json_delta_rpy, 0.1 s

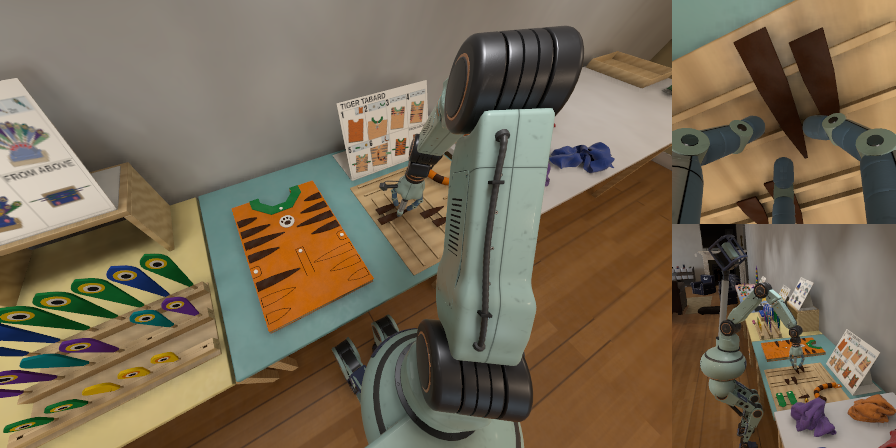R 374 -274 58, 1 1 -100, 58 -81 0, 37, tips 0 -26 147, 23 13 147, -23 13 147. Base. Head -28 55. Camera 39 176 692, 50 -27 -82, -47 -88 0

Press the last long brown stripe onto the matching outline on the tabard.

{}
